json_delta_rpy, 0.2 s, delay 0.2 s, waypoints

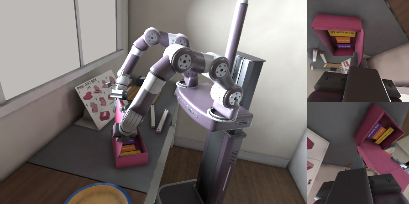R 502 -169 964, 29 50 -82, -64 73 22, 0. L 513 103 966, 15 -57 -81, 98 -1 19, 7. Base. Camera 605 859 1529, -27 -86 -44, -96 27 7

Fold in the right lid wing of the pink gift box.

{"right": {"position": {"x": -16.5, "y": 15.1, "z": -5.0}, "rotation": {"roll": -0.5, "pitch": -1.9, "yaw": 5.1}}, "left": {"position": {"x": 0.2, "y": -2.6, "z": -0.2}, "rotation": {"roll": -0.1, "pitch": -0.7, "yaw": -0.1}, "grip": 0.00}, "base": {"forward": 0.3, "left": 0.3, "turn_left": 0.0}}
